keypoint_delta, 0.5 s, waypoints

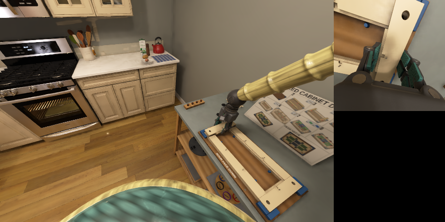R 350 562 454, 0 100 0, -39 0 92, 51. Base. Camera 618, 0 68 73, 100 0 0

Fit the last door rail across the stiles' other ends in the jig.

R500512500496500511504500489 B500500500
